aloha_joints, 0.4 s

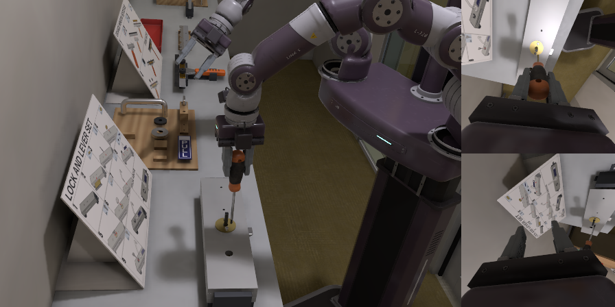R joints 47 18 14 124 94 42 166, 430 -371 339, 72 20 -66, -65 53 -55, 52. L joints -27 37 22 72 0 50 99, 481 -30 258, -2 1 -100, -95 33 2, 33. Torso joints 879. Base. Camera 971 681 879, -46 -69 -56, -86 50 8
[-0.479, 0.644, 0.379, 1.258, -0.004, 0.878, 1.721, 0.35, 0.825, 0.309, 0.246, 2.159, 1.634, 0.728, 2.897, 0.55, 0.879, 0.000, 0.000, 0.000]

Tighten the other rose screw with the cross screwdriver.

[-0.472, 0.678, 0.367, 1.223, -0.001, 0.890, 2.195, 0.25, 0.826, 0.308, 0.246, 2.159, 1.634, 0.728, 2.897, 0.55, 0.879, 0.000, 0.000, 0.000]
